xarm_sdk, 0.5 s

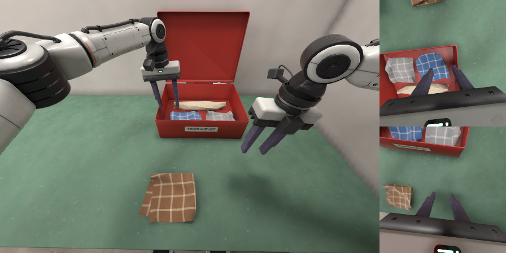R 384 -195 944, 3 10 -99, -2 -99 -10, 49. L 615 89 939, 0 -8 -100, -1 100 -8, 61. Base. Head 0 46. Camera 151 0 1279, 70 0 -72, 0 -100 0
right.set_servo_cartesian([384.2, -194.5, 943.6, -174.3, -1.4, -1.1])
right.set_gripper_position(323)
left.set_servo_cartesian([614.8, 89.1, 938.8, -175.6, -0.3, -179.2])
left.set_gripper_position(406)
base.move(0.0, 0.0, 0.0)
head.move(0.1, 45.8)

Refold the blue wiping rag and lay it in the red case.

right.set_servo_cartesian([350.4, -200.9, 929.3, -175.2, 0.0, -1.1])
right.set_gripper_position(327)
left.set_servo_cartesian([626.4, 79.6, 887.5, -175.1, 0.0, -172.9])
base.move(-0.2, 0.0, 0.0)
head.move(0.2, 45.9)
